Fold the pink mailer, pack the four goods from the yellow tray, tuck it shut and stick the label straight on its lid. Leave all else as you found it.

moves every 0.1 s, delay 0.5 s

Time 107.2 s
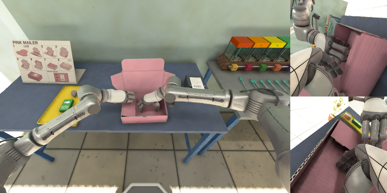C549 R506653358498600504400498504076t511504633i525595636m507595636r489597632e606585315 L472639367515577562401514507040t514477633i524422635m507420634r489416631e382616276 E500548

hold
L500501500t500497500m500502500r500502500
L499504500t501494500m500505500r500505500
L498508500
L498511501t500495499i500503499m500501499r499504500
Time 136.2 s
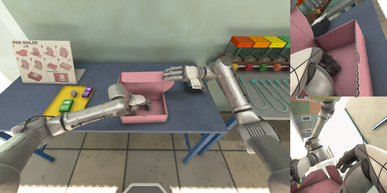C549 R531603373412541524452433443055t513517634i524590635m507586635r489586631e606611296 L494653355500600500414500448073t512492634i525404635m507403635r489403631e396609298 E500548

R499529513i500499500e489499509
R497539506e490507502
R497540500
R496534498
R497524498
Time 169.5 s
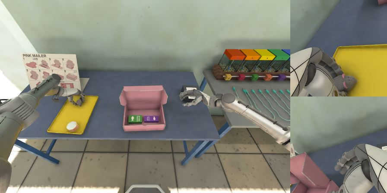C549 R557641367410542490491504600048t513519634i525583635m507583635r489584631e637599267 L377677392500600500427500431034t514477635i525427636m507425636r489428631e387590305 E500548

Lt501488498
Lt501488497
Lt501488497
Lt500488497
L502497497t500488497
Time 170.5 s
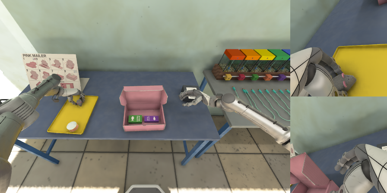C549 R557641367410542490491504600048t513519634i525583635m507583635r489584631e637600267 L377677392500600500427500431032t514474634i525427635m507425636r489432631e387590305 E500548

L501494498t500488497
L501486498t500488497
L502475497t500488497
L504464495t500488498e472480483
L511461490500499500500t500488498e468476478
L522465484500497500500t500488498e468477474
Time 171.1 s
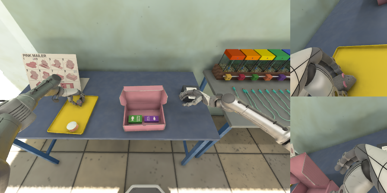C549 R557641367410542490491504600048t513519634i525583635m507583635r489584631e637600267 L377677392500600500427500431032t514475634i525427635m507425636r489432631e385590303 E500548

L533474477500496500500t500488497i500507498e471478473
L541483472500494499500t500488497e476480475
L545490470500493499500t500488497
L547494469500493499500t500488498
L548496468500492499500t500488498
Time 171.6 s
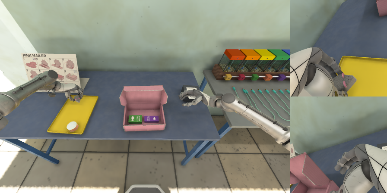C549 R557641367410542490491504600048t513519634i525583635m507583635r489584631e638600267 L380662390499600500428499430032t514475634i525427635m507425636r489432631e372582294 E500548

L548495469500492499500t500488498
L547495469500492499500t500488498i499506499
L546495469500492499500t500488498
L546496469500492499500t500488497
L546496469500492499500t500488497
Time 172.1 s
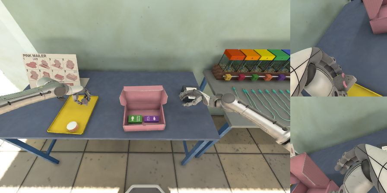C549 R557641367410542490491504600048t513519634i525583635m507583635r489584631e637600267 L402656375498600500437499422032t514475634i525427635m507425636r489432631e359572281 E500548

L545496470500492499500t500488497
L545495470500492500500t500488497
L546496472500492500500t500488497i499507498
L547496475500492500500t500488497
L549497481500492500500t500488497
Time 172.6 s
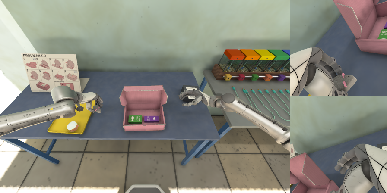C549 R557641367410542490491504600048t513519634i525583635m507583635r489584631e637600267 L427653359499600500449499414032t514474634i525427636m507425636r489432631e358581273 E500548

L551498490500493500500t500488498
L552499497500493500500t500488498
L553500501500493500500t500488498e549528530
L553500504500493500500t500488498e551523531
L552499508500493500500t500488497e553519530
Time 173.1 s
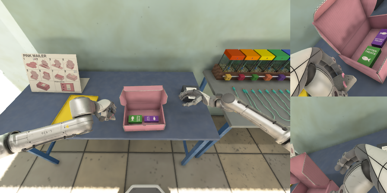C549 R557641367410542490491504600048t513519634i525583635m507583635r489584631e637600267 L452651345500600500463500407032t514475634i525427635m507425636r489432631e366599273 E500548

L551500512500494500500t500488497e555514528
L551500516500495500500t500488497e555509526
L549501518500496500500t500488498e553505524
L547503518501496500500t500488498e551502521
L539510515501496499500t500488498e542502513
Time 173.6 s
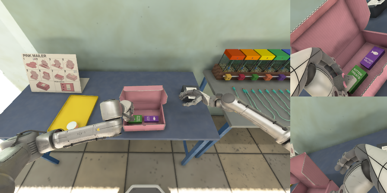C549 R557641367410542490491504600048t513519634i525583635m507583635r489584631e637600267 L479651345500600500476500403032t514475634i525427635m507425636r489432631e389615286 E500548

L527519511t500488497
L513529505501499499500t500488497
L503536501t500488497
L499534500t500488498
L498526499t500488498
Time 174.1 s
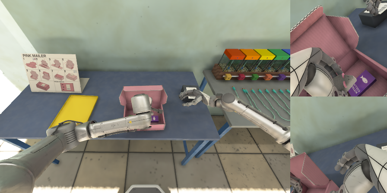C549 R557641367410542490491504600048t513519634i525583635m507583635r489584631e637599267 L506652355499600500485499401032t514475634i525427635m507425636r489432631e418620299 E500548

L498517499500500500500t500488498e500502497
L498510499t500488497
L498504499t500488497
Lt500488497
Lt500488498
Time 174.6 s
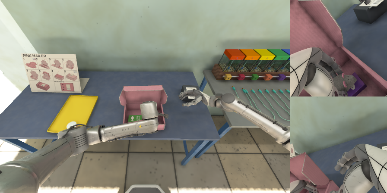C549 R557641367410542490491504600048t513519634i525583635m507583635r489584631e637599267 L512668357500600500487500401032t514475634i525427635m507425636r489432631e427624297 E500548

Lt500488498
Lt500488498
Lt500488497m499505498
Lt500488497
L498500501t500488497
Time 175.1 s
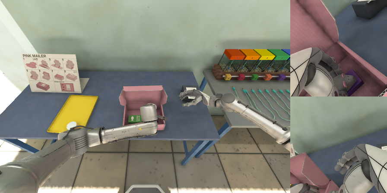C549 R557641367410542490491504600048t513519634i525583635m507583635r489584631e637600267 L511673357499600500487500401032t514475634i525427635m507425636r489432631e427625296 E500548

L497500501t500488498i500506499
Lt500488498
Lt499488498
Lt499488497m500505499
Lt499489498m500504499
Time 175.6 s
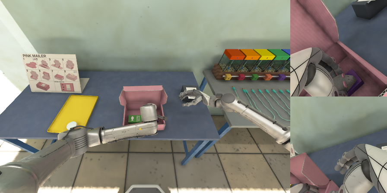C549 R557641367410542490491504600048t513519634i525583635m507583635r489584631e637600267 L511673357499600500487500401032t514475634i525427635m506426635r489432631e426625296 E500548

Lt500495499i500502499m500502499
L499500499t500501500i499500500m500500499
Li500499500r500499500
Lt500501500i500499500m500499500
L499495499i500499500m500499500r500498500
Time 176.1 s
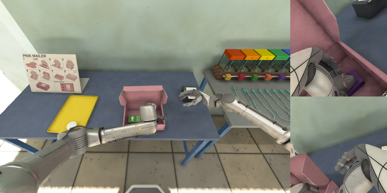C549 R557641367410542490491504600048t513519634i525583635m507583635r489584631e637600267 L511673358499600500487500401032t514475634i526427636m506425636r489432631e426625296 E500548

L499488499t500502500i500498500m500498500r500497500
L499476498t499505500i500494500m500495500r500494500
L499465497t500501500i500498500m500499500e498491511
L494461493t500502500i500496500m500497500r500491500e493490510
L486465488t499504500i499495500m500495500r500489500e487493505
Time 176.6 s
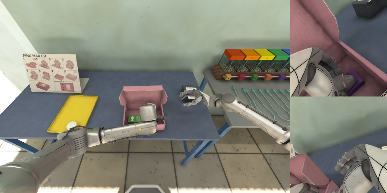C549 R557641367410542490491504600048t513519634i525583635m507583635r489584631e637600267 L511673358499600500487500401036t514477634i526426636m506424635r489431631e426625296 E500548

L473475483500499500500t499508500i499491500m500491500r500488500e477497496
L461485480t498510500i500489500m500490500r500488500e466500488
L454492478500498500500t498510500i500489500m500490500r500489500e460501482
L451496477t499506500e457500478
L450497479499498500500e456497476
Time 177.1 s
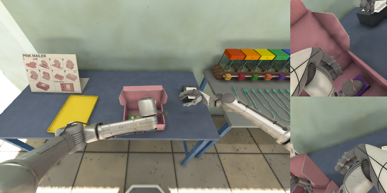C549 R557641367410542490491504600048t513519634i525583635m507583635r489584631e637600267 L509658356500600500487500401043t514479634i525421636m506420635r489422631e424622299 E500548

L449498482e456493475
L448499487499498501500e456490475
L447499493e457486475
L447500496500498500500e458482474
L446500497500497500500e459479473
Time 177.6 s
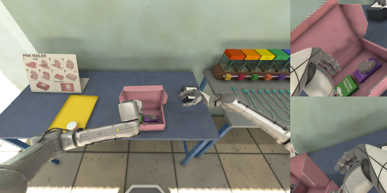C549 R557641367410542490491504600048t513519634i525583635m507583635r489584631e637599267 L488651345500600501489501401069t512492634i525406636m506406635r489406631e406622291 E500548

L446500497500497500500e461477473
L447501498500497500500
L446502499
L445503500500498501500
L446503501500497501500
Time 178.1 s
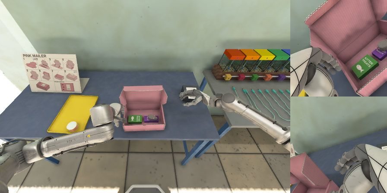C549 R557641367410542490491504600048t513519634i525583635m507583635r489584631e637600267 L461651341500600500493500400070t512492634i525406636m506406635r489405631e383616277 E500548

L446503501500497500500e475468476
L446503501500497500500e477466478
L446503501
L446503501500498500500
L447504501500497500500
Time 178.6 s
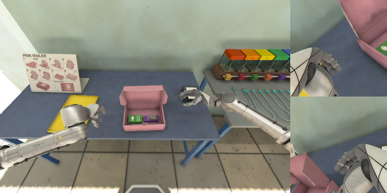C549 R557641368410542490491504600048t513519634i525583635m507583635r489584631e637600267 L433652341500600500497500400070t512492634i525406636m506406635r489405631e363602261 E500548

L450507501
L454512500501498501500
L463512500
L475510499
L488506500500499500500
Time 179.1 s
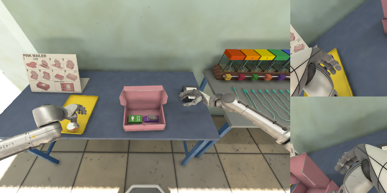C549 R557641368410542490491504600048t513519634i525583635m507583635r489584631e637600267 L404654342500600499501499400070t512492634i525406636m506406635r489405631e352585248 E500548

hold
hold
hold
hold
L500499499
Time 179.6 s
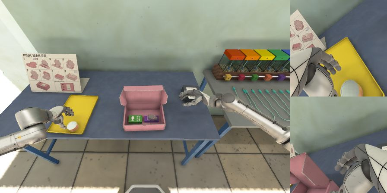C549 R557641368410542490491504600048t513519634i525583635m507583635r489584631e638600267 L385660342500600500504500400070t512492634i525406636m506406635r489405631e349578242 E500548

hold
L501499499
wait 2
L500506499
L500515500
L500522500
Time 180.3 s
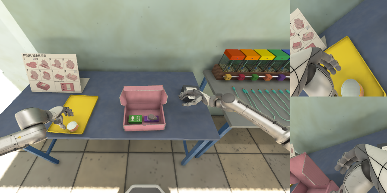C549 R557641368410542490491504600048t513519634i525583635m507583635r489584631e637600267 L385660342500600500504500400070t512492634i525406636m506406635r489405631e349579242 E500548

L501525500t500499500i500501500m500502500r500502500e507519503
L500523499t501495500i500504500m500505500r500505500
L500517499t501492500i500508500m500508500r500508500
L501511499t502490500i500510500m500510500r500510500
L500505499t501495500i500511500m500511500r500511500
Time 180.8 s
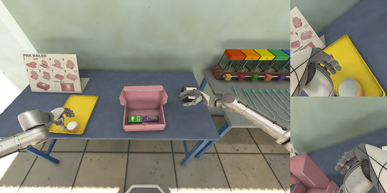C549 R557641368410542490491504600048t513519634i525583635m507583635r489584631e637600268 L385665343500600500504500400070t512492634i525406636m506406635r489405631e350581242 E500548

Lt500500499i500499500m500499500r500504500
Lt500495499i500500499m500498499
Lt501488499i499501499m500499499
L500500499t500488499i499505499m500502499
Lt500488499i499509499m500506499r500501500
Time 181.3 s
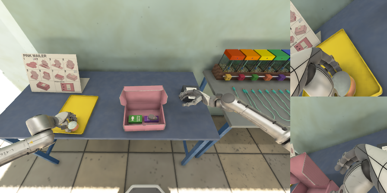C549 R557641368410542490491504600048t513519634i525583635m507583635r489584631e637600267 L385674343500600500504500400054t513485634i525414636m506415635r489415631e353589242 E500548

Lt500489499m500507500r500503500
Lt500489499
Lt500489499
L500498499t500488499
L501492499t500488499m500505499
L501483499t500487499
L503470499t500487499
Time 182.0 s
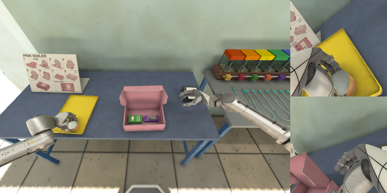C549 R557641368410542490491504600048t513519634i525583635m507583635r489584631e637600267 L385675343500600500504500400052t513483634i525414635m506414635r489419631e353590242 E500548

L508461499t500487498
L520462500t500487498
L533469500t500487498
L544479500t500487498
L550487500t500487499i500508500e509519520
L553492501t500487499e514526524
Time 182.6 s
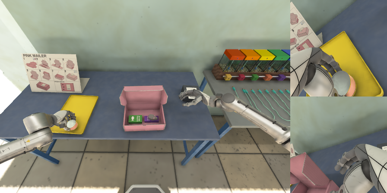C549 R557641368410542490491504600048t513519634i525583635m507583635r489584631e638600267 L385668342500600500505500400052t513484634i525415635m506415636r489420631e351585242 E500548

L554494501t499487498e518531526
L555495500t499487498e522534527
L555496500t499487498e526534529
L555496500t499487498e529532531
L555496500t499487498e532531532
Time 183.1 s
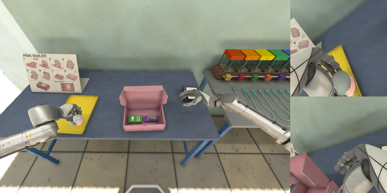C549 R557641368410542490491504600048t513519634i525583635m507583635r489584631e637600268 L403654343500600500505500400052t513484634i525415635m506415636r489420631e352585248 E500548

L555496500t499487498e535530532
L555496500t499487498e539527532
L554497501t499487498e542525532
L554498501t499487498e544522531
L554498501t499487498e546519530
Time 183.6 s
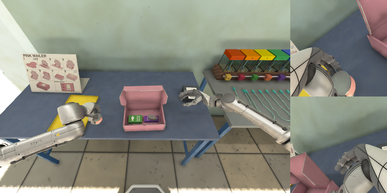C549 R557641368410542490491504600048t513519634i525583635m507583635r489584631e637600267 L432653344500600500505500400052t513484634i525415636m506415636r489420631e364602262 E500548

L552498504t499487498e546515528
L545500511t499487498e542510527
L537502519t499487499e536504525
L525509524t499487499
L514517524t499487498
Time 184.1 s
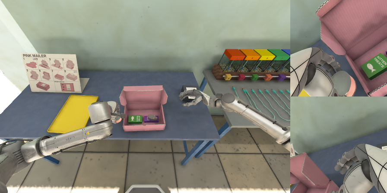C549 R557641367410542490491504600048t513519634i525583635m507583635r489584631e637600267 L461651344499600500505500400052t513484634i525415636m506415636r489420631e384616278 E500548

L505525515t499487498i499507499
L500530505t499487498
L498528500t499487498
L498520499t499487498e499503495
L498512499t499487498
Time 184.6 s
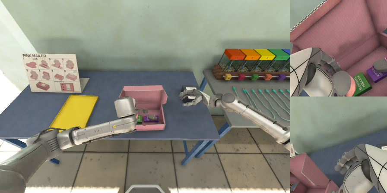C549 R557641367410542490491504600048t513519634i525583635m507583635r489584631e637599267 L483653352499600499505499400052t513484634i525415636m506415636r489420631e404621291 E500548

L498506499t499487498
L498502499t499487498
L499500499t499487498
Lt499487498
Lt499487498
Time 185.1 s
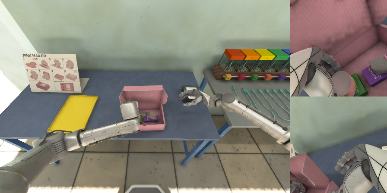C549 R557641367410542490491504600048t513519634i525583635m507583635r489584631e637599267 L485666357500600500504500400052t513484634i525415636m506415636r489420631e408623290 E500548

Lt499487498
Lt499487498
Lt499487499
L498499499t499487499
Lt499487498
Lt499487498
Lt499487498
Lt498487498
Lt498487498e505506495
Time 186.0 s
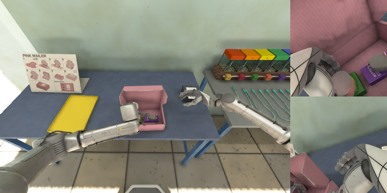C549 R557641367410542490491504600048t513519634i525583635m507583635r489584631e637600267 L485669357500600500504500400052t513484634i525415636m506415636r489420631e407624289 E500548

L499498499t498487498e514517483
Lt498487498e521525475
Lt498487498e526526472
Lt498487498e525522475
Lt498487498
Lt498487498
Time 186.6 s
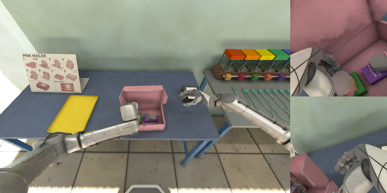C549 R557641367410542490491504600048t513519634i525583635m507583635r489584631e637599267 L484669357500600500504500400052t513484634i525415636m506415636r489420631e408625288 E500548

Lt498487498i500507499
L499499499t498487498
Lt498487498
R497499500 Lt499492499i500504499m500503499
R490499504 L499500499t500499500i500501500m500501500
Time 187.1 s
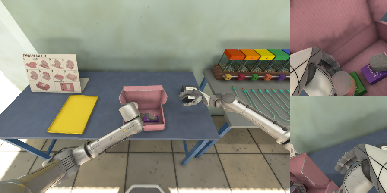C549 R557641367410542490491504600048t513519634i525583635m507583635r489584631e637600267 L484668357500600500504500400052t513484634i525415636m506415636r489420631e418636276 E500548

R481499512 Lt500501500i500499500m500499500r500499500
R473499523e484502530 L499500499
R470499530 L499497499t500501500i500499500m500499500r500498500
R473499528 L499489499i500499500m500499500r500498500
R479500520 L498479497t499504500i500496500m500496500r500495500
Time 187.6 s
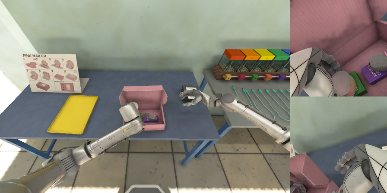C549 R556641368410542490491504600048t513519634i525583635m507583635r489584631e637600267 L484669357500600500504500400053t513484634i526415635m506415635r489420631e418636276 E500548

R487499509 L497467492500501499500t499504500i499496500m500496500r500492500
R493498502 L491463486500503498500t500503500r500492500
L479469477500506495500
L468478472499509492500t501496500i500503500m500504500r500505500
L460485471499510490500t501494500i500505500m500505500r500505500
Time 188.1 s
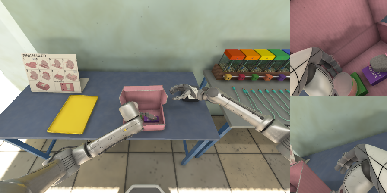C549 R544642380410542490491504599048t513519634i525583635m507583635r489584631e629601280 L484666356500600500504500400057t513486634i526413635m506413636r489418631e418636276 E500548

R498499499 L457489475499509487500m500505500r500505500
L457492483498506484500t501495500i500505500m500504500r500502500
L458493491497503483500t500494500
L459493496497501482500t500501500i500501500
L462493500498499481500t499500500i500501500
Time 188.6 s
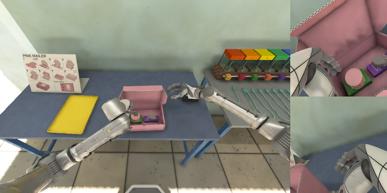C549 R541642382410542490491504600048t513519634i525583635m507583635r489584631e626602284 L475651347509600500494500400060t512488634i525411635m507411636r489413631e408634271 E500548

L467494505498498481500
L475495512497498481500t500499500
L484496520497497481500
L491496525498495481500
L495496527498495481500
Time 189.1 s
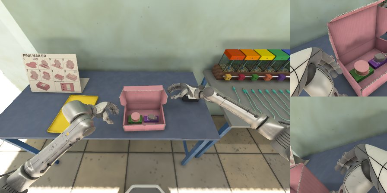C549 R541642382410542490491504600048t513519634i525583635m507583635r489584631e626602284 L455647340537593495486500401049t513482634i525416636m506416636r489416631e384628251 E500548

L496496527497495481500
L496497527497495481500
L497497528498495482500
L499498530498496484500
L504498533498497487500
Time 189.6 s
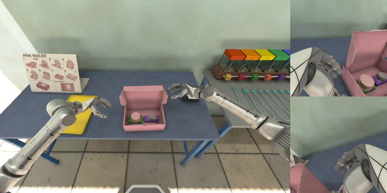C549 R541642382410542490491504600048t513519634i525583635m507583635r489584631e627602284 L446644350568573494492499400049t513482634i525417636m506416636r489416631e377623246 E500548

L511499536499498492500
L516499532500498496500
L516499521
L513499510
hold
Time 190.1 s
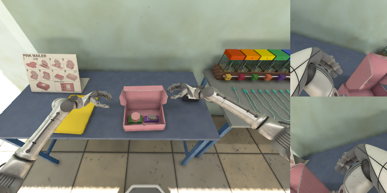C549 R541642382410542490491504600048t513519634i525583635m507583635r489584631e627602284 L446642366588547496498496400049t513482634i525417636m506416636r489416631e381625254 E500548

hold
hold
hold
hold
hold
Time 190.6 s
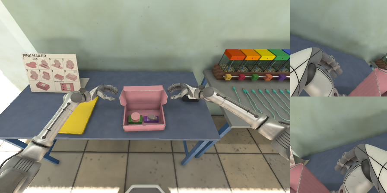C549 R541642382410542490491504600048t513519634i525583635m507583635r489584631e627602283 L453641378591542498500495400049t513482634i525417636m506416636r489416631e389626267 E500548

L501500499
hold
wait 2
R496499497t500502500i500497500m500497500r500498500 L504499497t500497500i500503500m500503500r500503500
R491499495i500499500m500499500r500496500 L508498496t500498500i500502500m500501500r500504500
R486498493t500508499i499495499m500497499 L513498494t501491499i500505499m500503499
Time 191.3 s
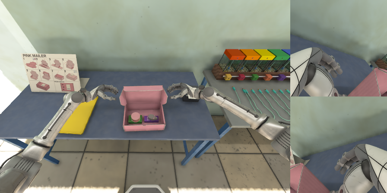C549 R541642382410542490491504600048t513519634i525583635m507583635r489584631e627602284 L453641378591542498500495400049t513482634i525417636m506416636r489416631e389626267 E500548

R484498492t500502500i500498500m500497500r500498500 L516499494t500498500i500502500m500503500
R482499492t500503500i500495500m500495500r500496500 L518499494t501496500i500505500m500505500r500504500
R481499494t500502501 L518499496m500505500r500504500
R481499496t500499500i500499500m499500500e494500508 L518499497t500496500i500502500m500501500
R481499497t500505499i500497499m500498499r500495500 L519499499t501490498i500504499m500502499r500505500
R480499498t501512498i499494499m500496499r500495500 L519499500t501484496i499508498m500504498r500505500
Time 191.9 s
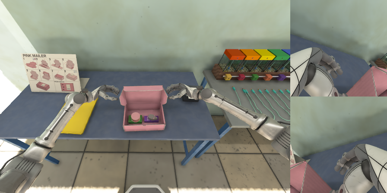C549 R538642381410542490491504600043t514521634i525580635m507581635r489580631e627601284 L456641377591542498500496400043t514479634i525420635m506418635r489419632e390627266 E500548

R480499499t501512498i499493499 L519499501t501485497m500504499
R481499500t501514497i499492499m500495499r500498500 L519499502t501487497i499507499m500504500r500503500
R483499501t500509498i500495499r500498500 L518498502500500500500t500493498i500504499m500502500
R485499500t499502500m500498500r500497500 L516498501t498501500i500501500m500500501
R487498500t498501500i500497499m500498500r500496500 L513499500t498500500i500505499m500502500r500503500
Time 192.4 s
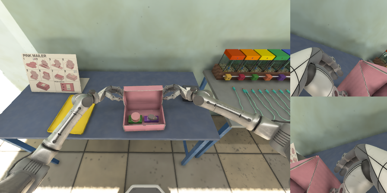C549 R528641379410542490491504600036t514524634i525576635m506577635r489576631e625601287 L466641376591542498500495400033t515473634i525425635m506423635r489424632e395630266 E500548

R489498500t499503500i500497500m500498501 L512499500t498498500
R491499500t499503499i500498500r500497500 L511499500t499494499i500506499m500503499r500503499
R494500499t499502500i500500501 L508500500t499492498i500506499m500503499r500503499
Rt499502500i500499500m500498500r500497500 Lt500491498i500507499
Rt499502500 L501499499t499491498m500503500
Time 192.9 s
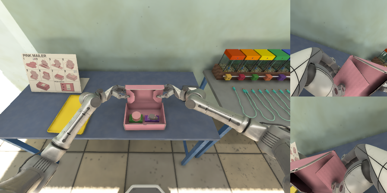C549 R519642379410542490491504599016t517537632i524568634m507571634r489570631e619607287 L474641377591542498500495400014t517460631i524430634m506428634r489429632e401632269 E500548

Rt500503500i500498500m500498500 Lt499494499i499505499m500502500
Rt500504499i500497500m500498500 Lt499494498i499506498m500502500
Rt500506498i500496499 Lt499493498m500502500
Rt500507498i500496499m500498499r500498500 Lt499493498
Rt500506498 Lt499493498
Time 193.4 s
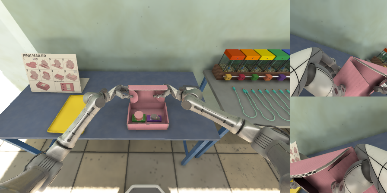C549 R515641379410542490491504600014t516537632i524566634m507569635r489566631e616610288 L479641378591542498500495400013t517461632i524433634m506431634r489432631e404633270 E500548

Rt499501500i500498500m500499500r500499500 Lt499492498m500502500
Rt499502500i500497499m500499500r500498499 Lt499492498i500506499
Rt499504499i499496499 Lt499492498
R500498498t500506498m500499500 Lt499492497m500503499
Rt500507498i499495499m500498500r500499500 Lt499491497i499507498
